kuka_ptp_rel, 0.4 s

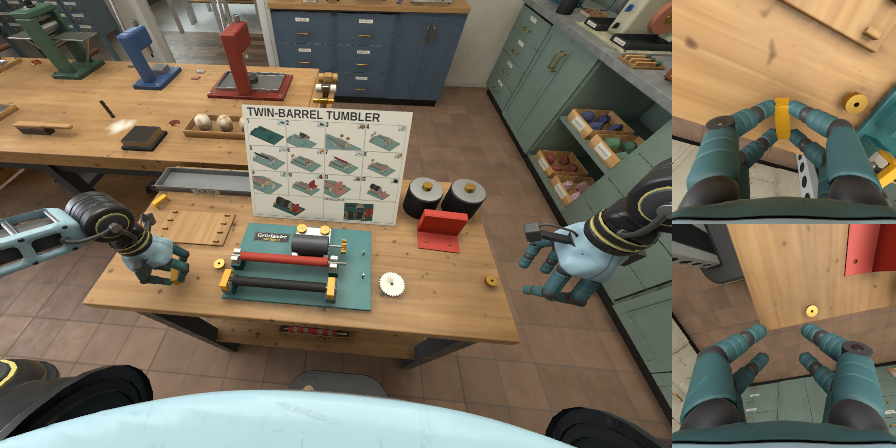R joints 91 96 -87 135 -88 92 -128, 326 -341 175, 0 0 -100, 98 -21 0, 35, tips 19 -26 131, 19 26 131, -19 26 131, -19 -26 131. L joints 41 96 -66 121 -99 66 -40, 339 408 44, 1 0 -100, 37 -93 0, 9, tips 18 10 130, 19 -15 130, -19 -13 131, -19 13 130. Torso joints 772. Base. Camera 125 6 582, 58 4 -81, 8 -100 0

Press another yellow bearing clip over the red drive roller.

R: PTP_REL {A1 0.00, A2 -0.12, A3 0.00, A4 -0.08, A5 0.00, A6 0.02, A7 0.04}
R: GRIP(34.9)
L: PTP_REL {A1 2.00, A2 2.35, A3 3.15, A4 1.80, A5 3.87, A6 4.16, A7 -0.88}
L: GRIP(0.0)
